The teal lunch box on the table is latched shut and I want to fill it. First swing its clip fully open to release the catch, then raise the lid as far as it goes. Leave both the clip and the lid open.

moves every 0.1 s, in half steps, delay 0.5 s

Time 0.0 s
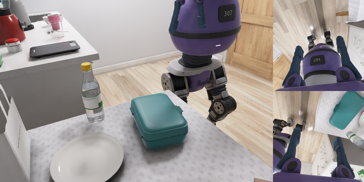C529 R538539419500600500409500460100e486462477 L619515471500600500409500459100e690471506

hold
R498500499
R487500494497502501500
R470502487494504501500
R451506480492508502500e470526516
R434510473488510504500e462538521
R422516470485512505500e457550525
R414524467485514505500e455564525
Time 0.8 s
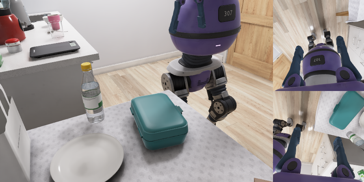C529 R538539419500600500409500460100e486462477 L619515471500600500409500459100e690471506

R411536468485514505500e457574525
R414550470486514507500e462588521
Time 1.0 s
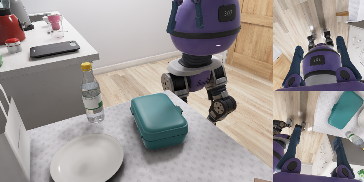C529 R535539418500600498408499461100e485463478 L619515471500600500409500459100e690471506

R425562472486512510500e470598516
R441572473487510508500e481608507
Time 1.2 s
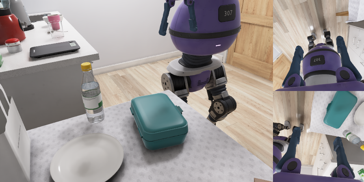C529 R528540415499600493406497465100e480467480 L619515471500600500409500459100e690471506

R462578470489508510500e496612499
R489578466489506510500e509612489
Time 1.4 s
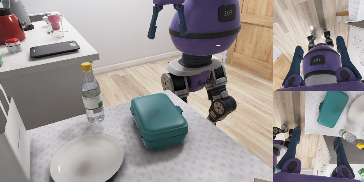C529 R519542411497599488405494470100e475474483 L619515471500600500409500459100e690471506

R508578467491502511500e522606481
R531566460490498512500e534596474
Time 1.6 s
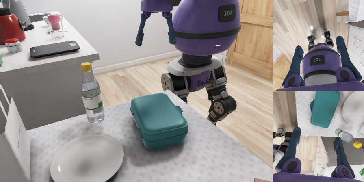C529 R509548408495598483404490475100e471484485 L619515471500600500409500459100e690472506

R548556460488496511500e543584468
R560544460488494511500e548572467
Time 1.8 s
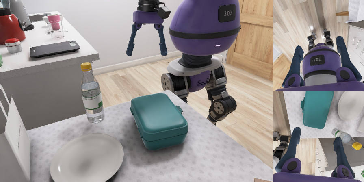C529 R502556405491597479403487480100e468496487 L619515471500600500409500459100e690471506

R563532462489494510500e548558467
R561518466489494510500
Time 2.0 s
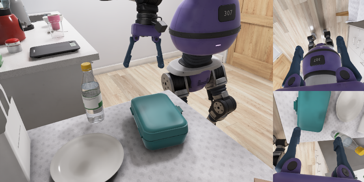C529 R501564401488596475403483482100e469508485 L619515471500600500409500459100e690471506

R552510472490494508500
R540504479492494504500
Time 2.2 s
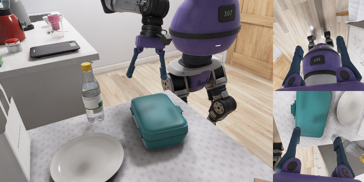C529 R504572397484595472404479482100e473519482 L619515471500600500409500459100e690471506

R527502489496496502500
R512502496
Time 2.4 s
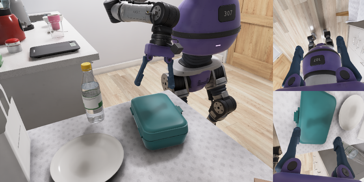C529 R510577393481593468405474481100e478527479 L619515471500600500409500459100e690471506

hold
hold
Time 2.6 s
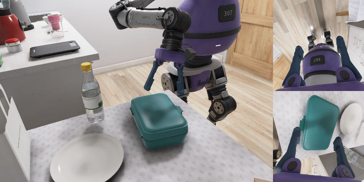C529 R517579389479591464407470480100e484533475 L619515471500600500409500459100e690471506

R503510499499498502460
R506520499499498502460
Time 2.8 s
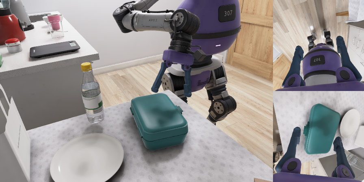C529 R522580387478589461408468479100e487535473 L619515471500600500409500459100e690471506

R507526500500498500460
R506526499
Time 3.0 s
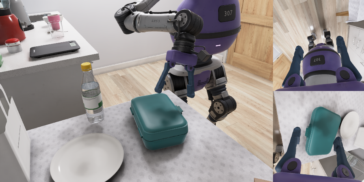C529 R524580386478589460408467478100e488536472 L619515471500600500409500459100e690471506

R503526499500498500460
R500524500500500500473
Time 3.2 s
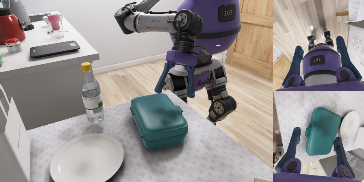C529 R524580386478589460408467478100e488536472 L619515471500600500409500459100e690471506

R498522499
R498520499
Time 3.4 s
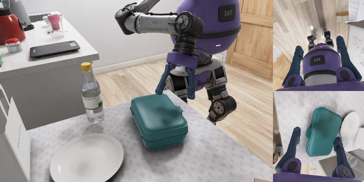C529 R524582386477589459409466478100e489537473 L619515471500600500409500459100e690471506

R500516500
R502510501498500499507
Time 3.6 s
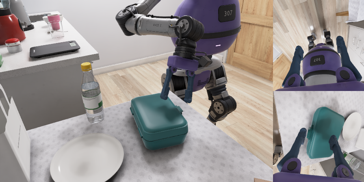C529 R525585386478589460409467477061e489538473 L619515471500600500409500459100e690471506

R503506502499500497500
R506506502501500498515
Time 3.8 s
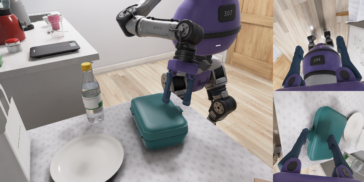C529 R525588386478589460409466477052e490539473 L619515471500600500409500459100e690471506

R508506503
R508506503501498503510
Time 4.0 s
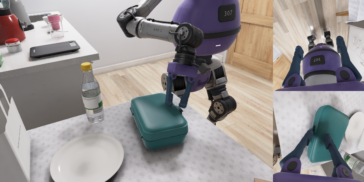C529 R525590386478589460409467477034e490540473 L619515471500600500409500459100e690471506

R509508501498498506500
R507504500497500508500
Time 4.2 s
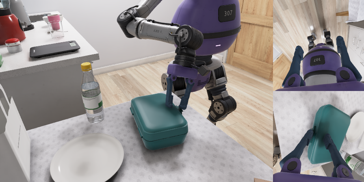C529 R525591386478588459408467478034e490540473 L619515471500600500409500459100e690471506

R500496500501500496500
R489488498504500483500
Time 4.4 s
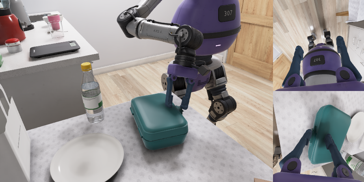C529 R525591386478589459408467478048e490540473 L619515471500600500409500459100e690471506

R479486496504500486500
R477492495502500497500
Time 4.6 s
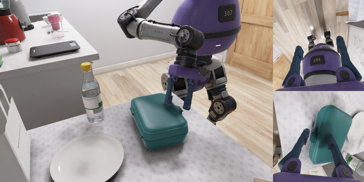C529 R526592386478589459409467477058e491541473 L619515471500600500409500459100e690471506

R486502496496500509500
R497508498494500520500
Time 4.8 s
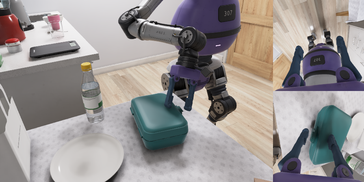C529 R527592386475587458410463477058e492541473 L619515471500600500409500459100e690471506

R508512503495500526500
R516518505495500526500
